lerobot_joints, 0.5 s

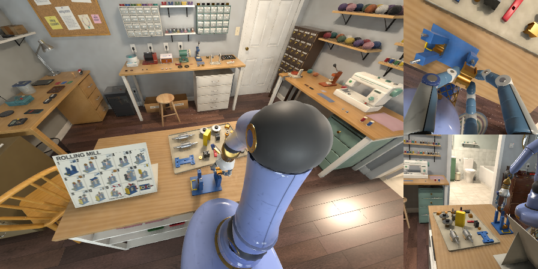R joints -23 5 -32 143 16 26 67, 356 -25 148, 13 6 -99, -1 -100 -6, 25, tips 0 -30 150, 14 8 146, -13 8 146. Torso joints 578. Base. Camera 20 137 784, 69 -12 -72, -17 -98 0
{"j1.pos": -22.9, "j2.pos": 5.1, "j3.pos": -32.3, "j4.pos": 143.4, "j5.pos": 16.2, "j6.pos": 26.1, "j7.pos": 67.4, "grip.pos": 18, "thumb_x.pos": 0.0, "thumb_y.pos": -30.4, "thumb_z.pos": 150.0, "index_x.pos": 14.2, "index_y.pos": 7.7, "index_z.pos": 146.3, "middle_x.pos": -12.8, "middle_y.pos": 8.2, "middle_z.pos": 146.4, "t1.pos": 578.0, "forward.pos": 0.0, "left.pos": 0.0, "turn_left.pos": 0.0}

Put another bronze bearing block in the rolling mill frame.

{"j1.pos": -21.5, "j2.pos": 7.5, "j3.pos": -31.4, "j4.pos": 143.3, "j5.pos": 19.8, "j6.pos": 25.2, "j7.pos": 63.3, "grip.pos": 7, "thumb_x.pos": 0.0, "thumb_y.pos": -21.5, "thumb_z.pos": 147.7, "index_x.pos": 13.6, "index_y.pos": 1.9, "index_z.pos": 144.9, "middle_x.pos": -12.2, "middle_y.pos": 2.6, "middle_z.pos": 145.0, "t1.pos": 578.1, "forward.pos": 0.1, "left.pos": 0.1, "turn_left.pos": 0.0}
